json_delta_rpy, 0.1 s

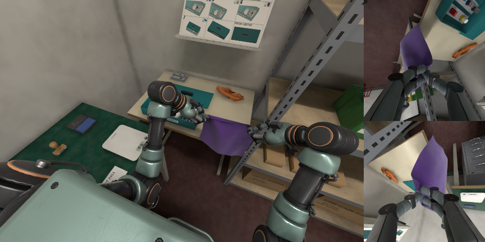R 531 -105 1038, 47 50 -73, -86 43 -26, 0, tips 0 -13 144, 12 1 146, -12 2 146. L 533 96 1039, 46 -51 -73, 88 40 27, 0, tips 0 6 145, 12 -5 147, -12 -5 147. Base. Head 22 50. Camera 123 29 1491, 60 24 -77, 37 -93 0

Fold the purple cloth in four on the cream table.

{"right": {"position": {"x": 0.5, "y": 0.1, "z": 0.0}}, "left": {"position": {"x": 0.1, "y": 0.1, "z": -0.5}}}
